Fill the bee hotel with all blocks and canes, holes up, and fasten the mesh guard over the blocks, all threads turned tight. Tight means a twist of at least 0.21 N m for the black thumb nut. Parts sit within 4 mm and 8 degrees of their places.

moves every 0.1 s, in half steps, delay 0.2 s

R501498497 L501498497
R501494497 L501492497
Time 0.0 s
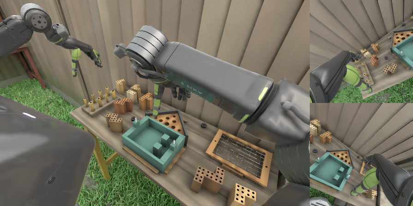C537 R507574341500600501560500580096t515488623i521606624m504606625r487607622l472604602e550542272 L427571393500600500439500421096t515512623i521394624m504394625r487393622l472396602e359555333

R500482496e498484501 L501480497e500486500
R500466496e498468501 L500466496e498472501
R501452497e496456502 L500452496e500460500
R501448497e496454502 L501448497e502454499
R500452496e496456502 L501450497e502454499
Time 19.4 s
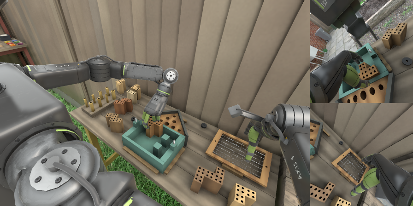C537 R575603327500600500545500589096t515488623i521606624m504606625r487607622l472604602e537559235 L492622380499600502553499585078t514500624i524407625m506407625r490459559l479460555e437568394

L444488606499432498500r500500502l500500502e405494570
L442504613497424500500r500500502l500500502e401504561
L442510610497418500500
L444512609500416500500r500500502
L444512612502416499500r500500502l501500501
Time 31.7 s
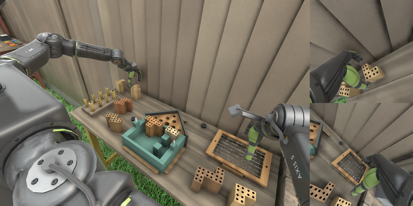C537 R575603327500600500545500589096t515488623i521606624m504606625r487607622l472604602e537559235 L465625463500600500443500418077t515499624i524407625m507408625r490460566l479461559e380555418

L496534495502502499500i500505500m500505500
L498536497t500496500i500505500m500505500
L496528498t500496500i500505500m500505500
L497514500500500500500t500496500i500505500m500505500
Lt500496500i500505500m500505500
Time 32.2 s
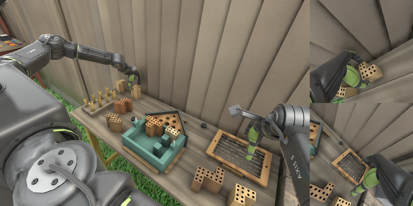C537 R575603327500600500545500589096t515488623i521606624m504606625r487607622l472604602e537559235 L465632462500600500443500418064t515493624i524415625m507415625r490460566l479461559e381557418

Lt500496500i500505500m500505500
Lt500501500i500501500m499500500
Lt500487499i499505500m500505499r500500499l500500499
L497496500t501474496i499511498m500511497r500500497l500500498
L497486500t502464492i499517497m500517495l500500497
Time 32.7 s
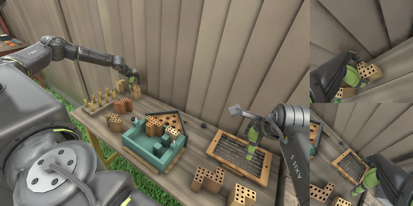C537 R575603327500600500545500589096t515488623i521606624m504606625r487607622l472604602e537559235 L465633462500600500443500418056t515490624i524419625m506419625r490460566l479461559e382558418

L499472498r500500497
L499446496t503464492i498519497m499519496r500500497l501499497
L499424486i498519497
L507412455500502500500r500500497l501499498e489450496
L514418422t503464491r499500497l500500498
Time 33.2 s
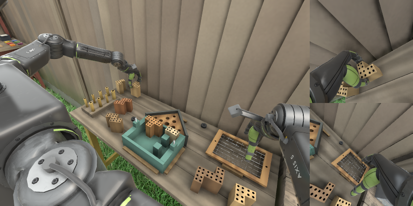C537 R575603327500600500545500589096t515488623i521606624m504606625r487607622l472604602e537559235 L465620460500600501443501418053t515488625i523420625m506420625r491460561l479460555e379553418

L521434397
L524454385r500499498l500500498
L525468379498502501500
L525476376e535472494
L525480376500502500500r499499499l500499499e544472492
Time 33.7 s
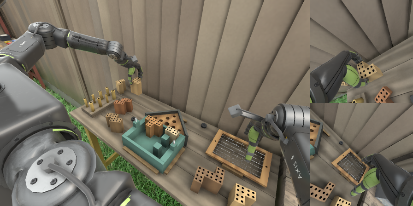C537 R575603327500600500545500589096t515488623i521606624m504606625r487607622l472604602e537558235 L471607434500600501442500418053t515488624i523420625m506420625r490459558l479460552e380543417

L524480375e553476491
L524482375497502500500e562476486
L524480375r500499499l500499499e571474482
L525482376498502501500e579476476
L525482376e586478468
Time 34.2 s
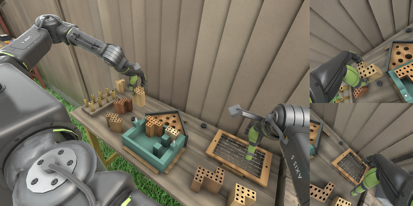C537 R575603327500600500545500589096t515488623i521606624m504606625r487607622l472604602e537558235 L478602396500600500441500419053t515488624i523420625m506420625r490458556l478459551e395535413

L524484375500502500500e590480460
L522488376e594484452
L522504379e597492446
L522522389497502500500e593506441
L514550425e572526456
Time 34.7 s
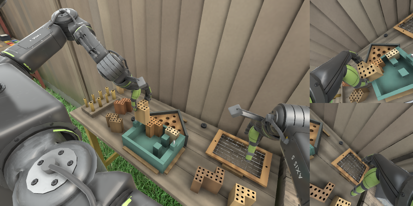C537 R575603327500600500545500589096t515488623i521606624m504606625r487607622l472604602e537558235 L486601362500600501440501420053t515488624i523420625m506420625r490458556l478458551e420530401

L505568464e548552481
L499556488e526558501
L496534501e511542504
L496514501e504522505
Le503510500
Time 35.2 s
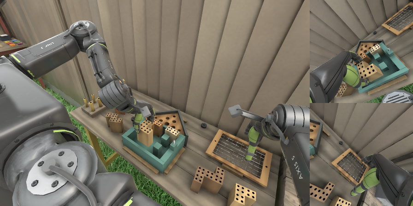C537 R575603327500600500545500589096t515488623i521606624m504606625r487607622l472604602e538558236 L487614354500600499440500420053t515488624i523420625m506420625r490458556l478458551e432541396

hold
hold
hold
hold
L494498502501502502500
L492502503
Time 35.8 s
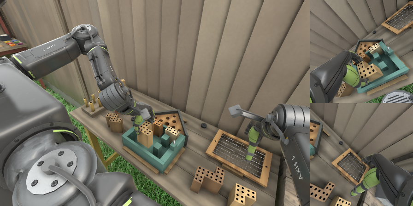C537 R575603327500600500545500589096t515488623i521606624m504606625r487607622l472604602e537558236 L487614354500600499440500420053t515488624i523420625m506420625r490458556l478458551e432542396

L494512502
L497522500e505532504
L498534497e506554508
L498540497e506562505
L498540497e504564505
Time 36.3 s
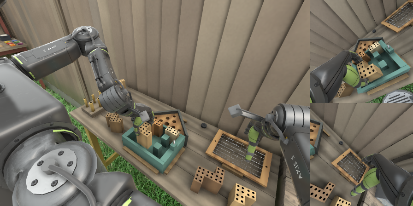C537 R575603327500600500545500589096t515488623i521606624m504606625r487607622l472604602e537559236 L487618354499600500439500421053t515488624i523420625m506420625r490458556l478458551e433549397

L496536495e504560502
L498530497e502548499
L496524498e502536496
L496512498e502522496
hold
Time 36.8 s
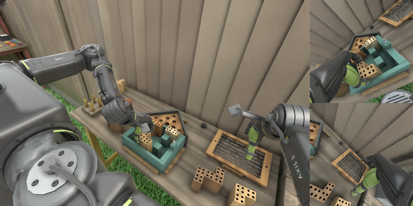C537 R575603327500600500545500589096t515488623i521606624m504606625r487607622l472604602e537558235 L487629354499600500439500421053t515488624i523420625m506420625r490458556l478458551e433563398

hold
hold
L497500500t501481498i499509499m500509498
Lt500501500i500501500m500501500
L497496500t500502500i500498500m500498500
L497492500t500504500i500496500m500496500
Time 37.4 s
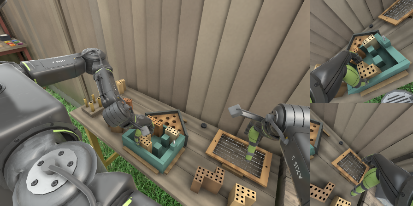C537 R575603327500600500545500589096t515488623i521606624m504606625r487607622l472604602e537558235 L487630353500600500439500421054t515489625i523420625m506420626r490458556l478458551e433564398

L497480500t500509499i500489500m500489500r500501502l500501501
L495466504t500511499i500488500m500488500r500503503l501502505
L486450525500502500500t500507500i500492500m500492500r500501506l500501504
L477440550500504500500t500501501i500498500r500501504l501502504
L466454578500506500500r500500503l500501504e424462552
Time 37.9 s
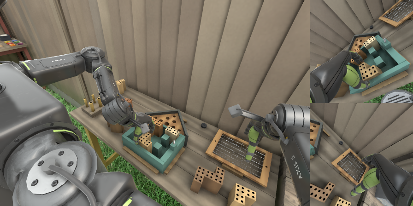C537 R575603327500600500545500589096t515488623i521606624m504606625r487607622l472604602e537558236 L486623356500600500439500421079t515501624i523407625m506407626r490460559l478460554e430560400

L457476599500506500500t500498500r500500502l501501504e402470556
Re500498500 L452492610500508500500r500500502l500499503e385484553
L451500609500508500500r500500502l500500502e382494546
L453500607500508500500r500500502l500500501e382496533
L454504609500508500500r500500502e382500523
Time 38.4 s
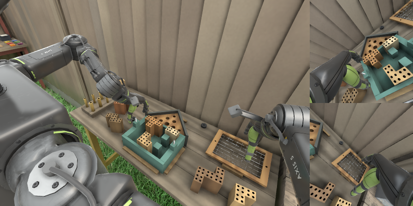C537 R575603327500600500545500589096t515488623i521606624m504606625r487607622l472604602e537558235 L476617379500600500434500425076t515499624i523408626m506407626r490460563l479461559e402553415

L454504609502510499500e391502511
L454500606502510499500r500500501
L451504609500508500500
L452504610500510500500
L454502609502510499500
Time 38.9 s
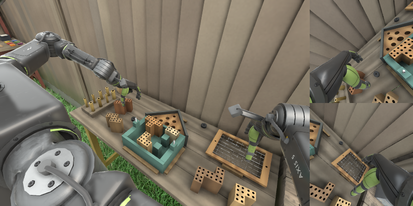C537 R575603327500600500545500589096t515488623i521606624m504606625r487607622l472604602e537558235 L465618409499600500428500431076t515499624i523408626m506407626r490460566l478461560e372554418

L453502607502510499500e446496488
L453502607500510500500
L456500608500508500500
L454500609502508499500
L453502607502508499500
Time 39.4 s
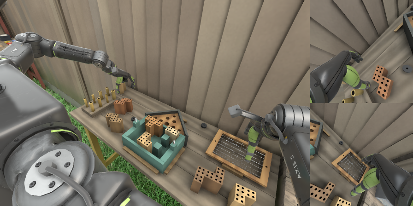C537 R575603327500600500545500589096t515488623i521606624m504606625r487607622l472604602e537559235 L451619443499600500421499438076t515499624i523408626m506407626r490460566l478461560e358554415

L452502610502508499500
L454504606502508499500
L457506599503508500500e526512508
L461510589501506502500
L475516556
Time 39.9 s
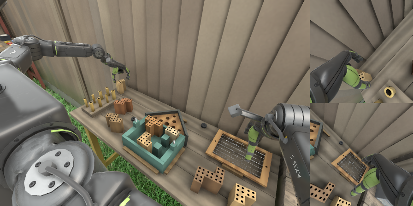C537 R575603327500600500545500589096t515488623i521606624m504606625r487607622l472604602e537558235 L441621470500600500418500443076t515499624i523408626m506407626r490460566l478461560e359558415

L488520521
L495510504
hold
hold
hold
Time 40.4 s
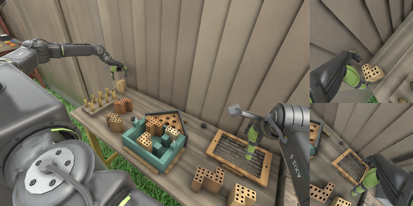C537 R575603327500600500545500589096t515488623i521606624m504606625r487607622l472604602e537558235 L436625480500600500417500445076t515499624i523408626m506407626r490460566l478461560e362561416

hold
hold
L499498498
L500498497
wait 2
L499498498
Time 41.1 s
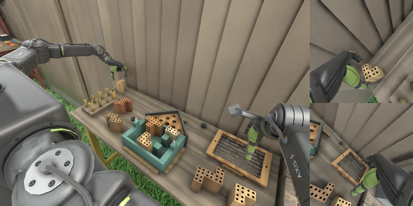C537 R575603327500600500545500589096t515488623i521606624m504606625r487607622l472604602e537558235 L437625480500600500417500445076t515499624i523408626m506407626r490460566l478461560e362561416

hold
L499502498t500495500i500504500m500505500
L496518498502502499500
L496534498t500495500i500504500m500505500
L496538498499502498500t500495500i500504500m500505500
L499528498i500504500m500505500
L497514500t500496500i500504500m500505500
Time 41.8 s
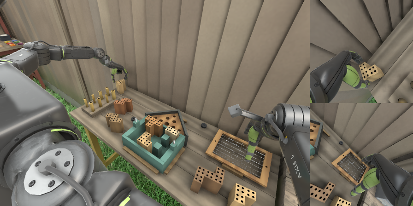C537 R575603327500600500545500589096t515488623i521606624m504606625r487607622l472604602e537558235 L436632480500600500416500446064t515492624i523413626m506414626r490460566l478461560e363565416

Lt500496500i500504500m500505500
L499498498t500496500i500505500m500505500
Lt500501500i500505500m500501500
Lt499500500i501500500m500501499
L499496498t500486499i500505499m500507498r500500499l501500499
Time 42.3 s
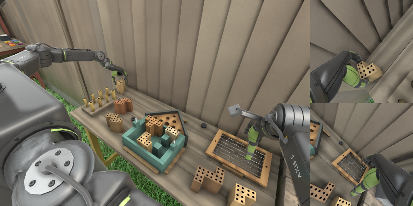C537 R575603327500600500545500589096t515488623i521606624m504606625r487607622l472604602e537558235 L436633480501600500416500446057t515490624i523418626m506418626r490460566l478461560e363566416

L499486498t502472496i499510499m500513497r500500497l501500497
L499474496t503463492i498516498m499517496
L502452486500498500500t503465492m499517496r500500497l501500497
L506432471500496500500t503465491i499518497m499519495r500500497l501500497
L517426442500494500500e471452491
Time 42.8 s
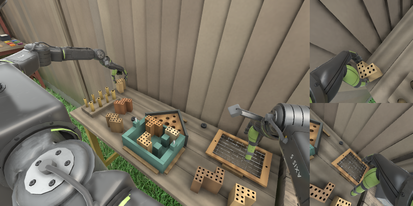C537 R575603327500600500545500589096t515488623i521606624m504606625r487607622l472604602e537558235 L437628479500600500416500446053t515487624i523419625m506419625r490460563l479461557e362563416

L527432415500494500500i499519497r500500497l500500498e471452491
L532446399500492500500r500499497l500500498e476460491
L534460392500490500500
L538468387499490498500
L537476385497490500500t502465491r499499498l500499499
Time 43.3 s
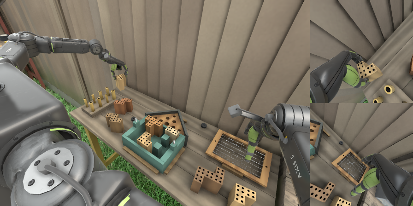C537 R575603327500600500545500589096t515488623i521606624m504606625r487607622l472604602e537558235 L444612457500600501420501440053t515487624i524419625m506419625r490460558l479461553e354552414

L537476385497490500500
L537478385498490501500
L537478385498490501500r500499499l500499499e544474509
L538478387499490498500
L537478385499490498500
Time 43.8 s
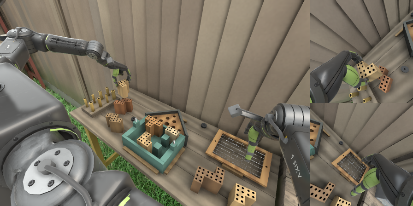C537 R575603327500600500545500589096t515488623i521606624m504606625r487607622l472604602e537558235 L454606425500600501426501433053t515487624i524419625m506419625r490459557l478460552e359547415

L535478387498488501500
L536478388498488501500e594466505
L535478387497490500500e605462494
L535478387497492500500
L535480387500492500500
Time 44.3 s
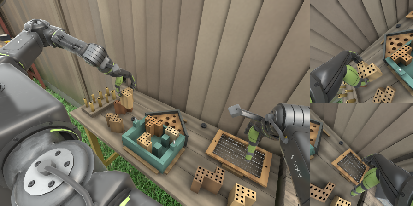C537 R575603327500600500545500589096t515488623i521606624m504606625r487607622l472604602e537558235 L465601394500600500433501426053t515487624i524419625m506419625r490458556l478459551e382539416

L535488387500492500500
L533498393500492500500e621482455
L524524418e597498460
L513546450497496500500
L503544478497498500500
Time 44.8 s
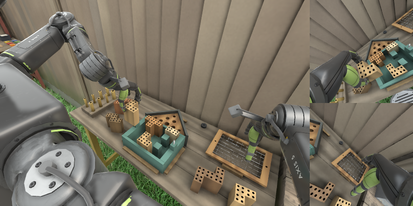C537 R576603327500600500545500589096t515488623i521606624m504606625r487607622l472604602e537558235 L474600365500600501438501421053t515487624i524419625m506419625r490458556l478459551e414534406

L498528494
L497512500
hold
hold
L497496500
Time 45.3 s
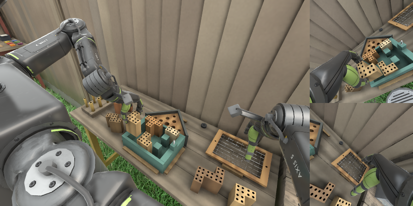C537 R575603327500600500545500589096t515488623i521606624m504606625r487607622l472604602e537558236 L475608362500600500439500421053t515487624i524419625m506419625r490458556l478459551e419539405

hold
hold
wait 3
L496498501
hold
hold
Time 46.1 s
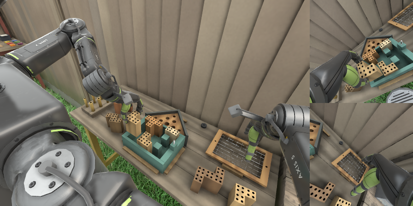C537 R575603327500600500545500589096t515488623i521606624m504606625r487607622l472604602e537558235 L475608362500600500439500421053t515487624i524419625m506419625r490458556l478459551e419539405

hold
L498498501499500498500
L498500504496502495500
L498504504496504495500
L497508500
L497508500
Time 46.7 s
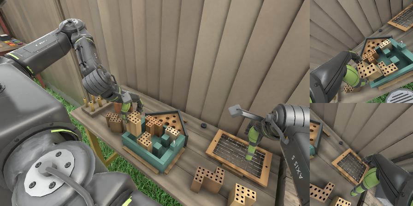C537 R575603327500600500545500589096t515488623i521606624m504606625r487607622l472604602e537558235 L475608363502600498438500422053t515487624i524419625m506419625r490458556l478459551e417540407

L497508500
L497510500
L497510500
L497508500
L497508500
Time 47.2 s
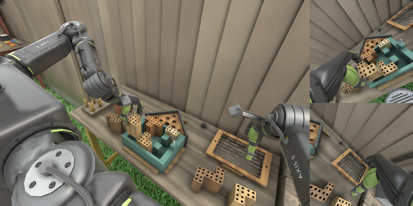C537 R575603327500600500545500589096t515488623i521606624m504606625r487607622l472604602e537558235 L475612363503600498437500422053t515487624i524419625m506419625r490458556l478459551e417542407

L497508500
L497508500
L497510500
L497510500
L497508500t502465491m500519496r500499499l500499500
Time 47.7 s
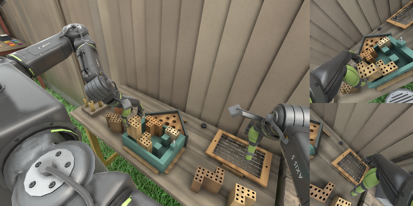C537 R575603327500600500545500589096t515488623i521606624m504606625r487607622l472604602e537558235 L475615363503600498437500422053t515487624i524419625m506419625r490458556l478459551e418544407

L497508500
L497508500
L496508498e506498495
Le505498496
L497500500
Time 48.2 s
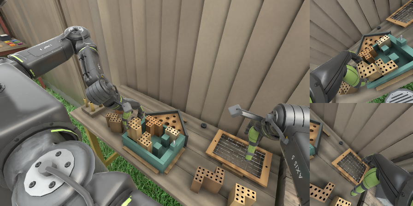C537 R575603327500600500545500589096t515488623i521606624m504606625r487607622l472604602e537558235 L475618363503600498438500422053t515487624i524419625m506419626r490457556l478458551e419545407

hold
hold
L496516498
L495536496
L496542498
